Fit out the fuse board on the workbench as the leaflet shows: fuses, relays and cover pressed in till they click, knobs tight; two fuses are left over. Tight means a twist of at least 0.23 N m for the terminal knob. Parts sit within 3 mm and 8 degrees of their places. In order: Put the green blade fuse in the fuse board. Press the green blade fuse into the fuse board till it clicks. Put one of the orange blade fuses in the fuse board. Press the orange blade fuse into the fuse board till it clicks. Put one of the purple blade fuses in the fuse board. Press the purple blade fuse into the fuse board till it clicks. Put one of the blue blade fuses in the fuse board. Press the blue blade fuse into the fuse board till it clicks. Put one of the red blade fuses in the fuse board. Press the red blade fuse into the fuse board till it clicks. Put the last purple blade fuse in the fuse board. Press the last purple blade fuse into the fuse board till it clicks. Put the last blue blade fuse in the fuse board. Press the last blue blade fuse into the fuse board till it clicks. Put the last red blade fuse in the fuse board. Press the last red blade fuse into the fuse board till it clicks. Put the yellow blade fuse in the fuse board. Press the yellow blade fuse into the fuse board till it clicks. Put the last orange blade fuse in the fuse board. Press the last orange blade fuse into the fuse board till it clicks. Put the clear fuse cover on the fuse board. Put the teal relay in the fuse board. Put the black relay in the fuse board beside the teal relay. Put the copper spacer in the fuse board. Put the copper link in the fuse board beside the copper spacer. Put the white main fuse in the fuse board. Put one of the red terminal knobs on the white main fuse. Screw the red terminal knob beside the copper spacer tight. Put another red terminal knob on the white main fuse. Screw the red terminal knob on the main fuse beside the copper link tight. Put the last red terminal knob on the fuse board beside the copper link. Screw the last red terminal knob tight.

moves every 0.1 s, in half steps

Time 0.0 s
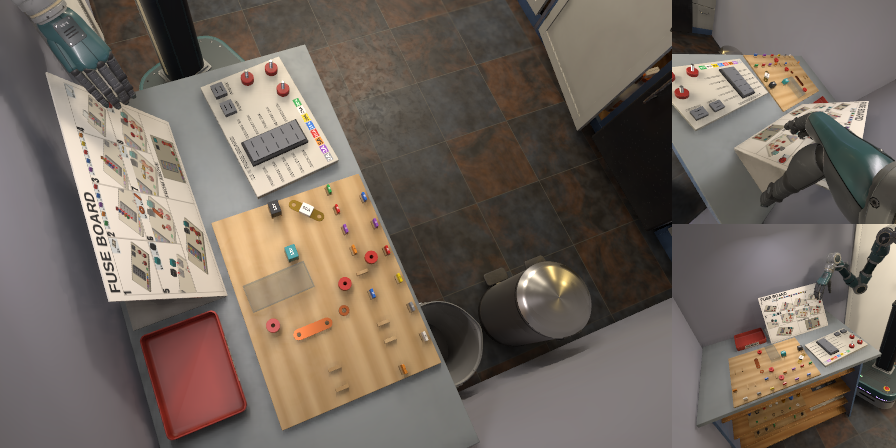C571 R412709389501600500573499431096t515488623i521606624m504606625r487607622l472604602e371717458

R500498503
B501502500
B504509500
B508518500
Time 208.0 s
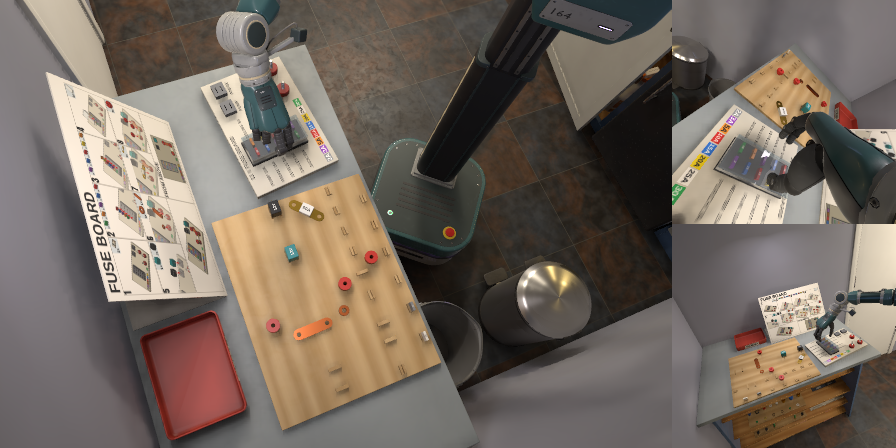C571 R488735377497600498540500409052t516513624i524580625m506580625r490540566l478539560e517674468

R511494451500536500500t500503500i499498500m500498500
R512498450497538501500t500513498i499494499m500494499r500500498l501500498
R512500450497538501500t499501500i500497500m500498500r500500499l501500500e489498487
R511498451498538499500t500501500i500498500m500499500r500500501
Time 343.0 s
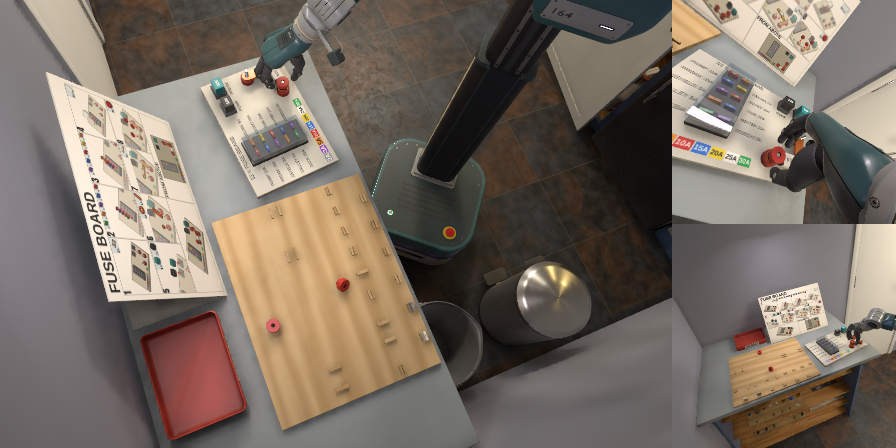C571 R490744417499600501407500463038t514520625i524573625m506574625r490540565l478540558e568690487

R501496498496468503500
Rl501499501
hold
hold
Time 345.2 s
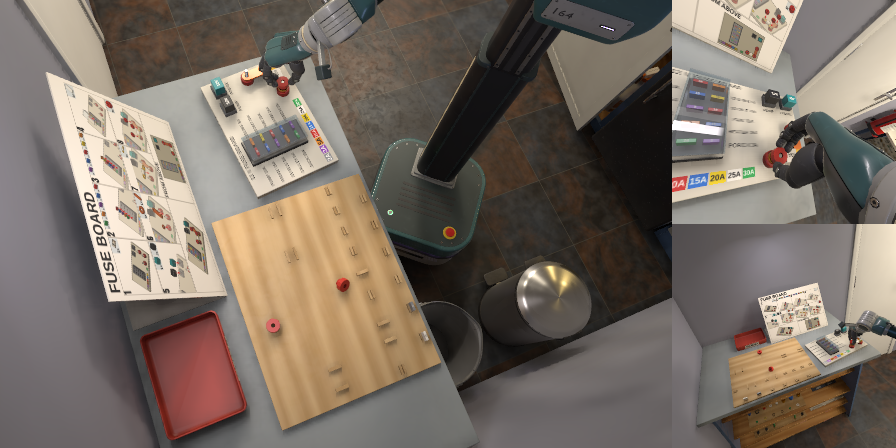C571 R491744416499600500401499515021t513529624i524565625m506565624r490540559l479540554e572704474

R497498498502600501500r500501498l500501498
R498498499502600501500t505513496r500501498e475564381
R499500497503600499500t506514496l500501499
R501500498503592499500r500501499l500501499
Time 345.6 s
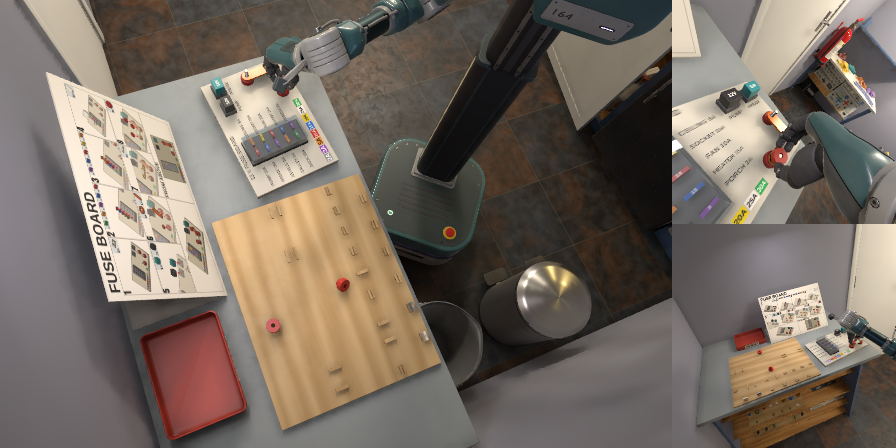C571 R490745416499600501435499576021t511529624i524564624m506565625r490542557l478541552e568716451

R501498498503560499500
Ri499495499m500493498r499501499
R502500501
R502500501500502500500
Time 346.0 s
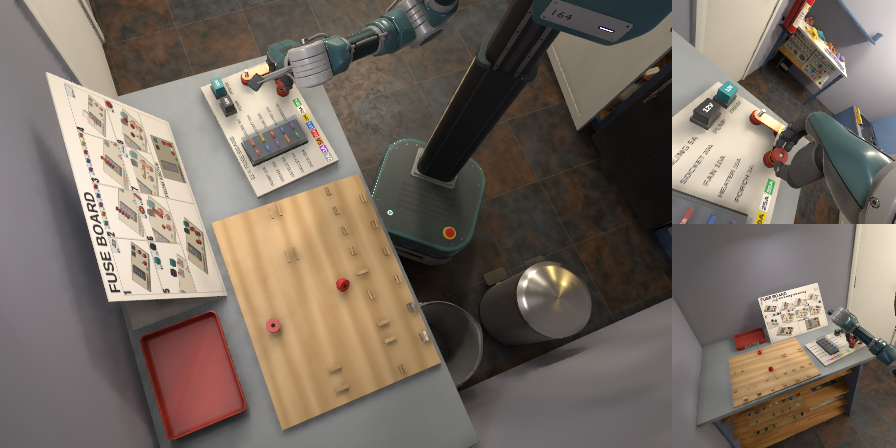C571 R490745416500600502456498590020t512531623i524564625m506566625r490543556l478542551e566719442

hold
Rt505509498i499497499m500494498
R504500500500504500500t502503500i500499500m500498500
R504500500500506500500t500499500i500501500m500501500
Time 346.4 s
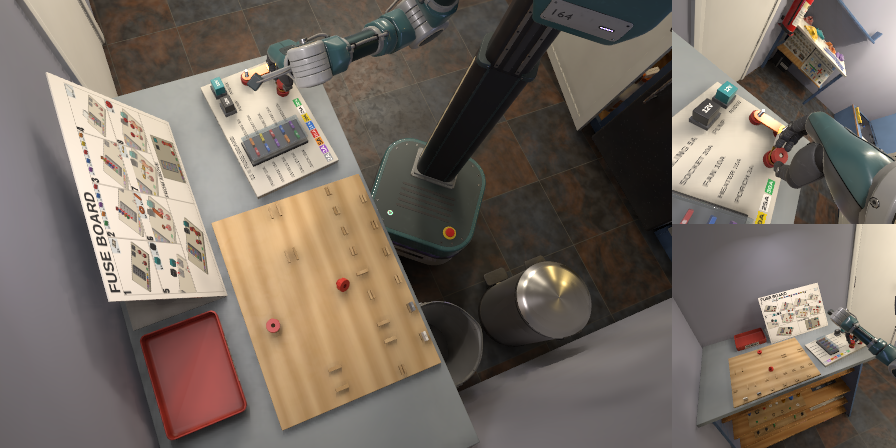C571 R490745416500600502458498591021t512530624i524564625m506567625r489543556l478542551e565719441

R504500500500508500500t500499500i500501500m500501500
R504500500500500500500t500498500i500502500m500502500
R503500502500460500500t501498500i500502500m500503500
R503500504499416502500t500497500i500503500m500503500
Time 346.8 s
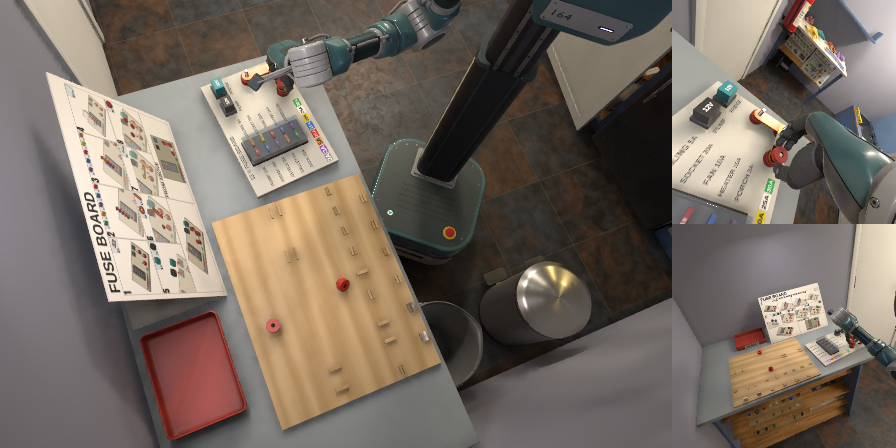C571 R490745416500600502450499587025t512528624i524567625m506569626r489543556l478542551e568719442

R503498504499394502500t500497500r500500501l500500501
R503498504499388502500t501498500r500499502l500499502e525436640
R502500501497388501500l501498502
R503498499498388499500t502498500i500501500r500500502l500499502e491396639
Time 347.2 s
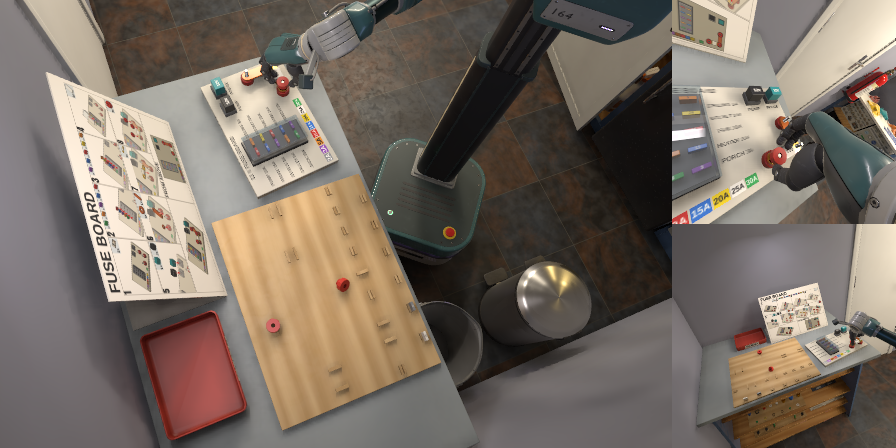C571 R490745417499600501404498526030t513525624i524569625m506571625r490542558l478540553e573707470

R501500498498388499500r500500502l500500502
R501500498498388499500l501500502e460380604
R504500497496392500500r500500502l501500502e450388577
R504498497496396500500r500500502e417370563
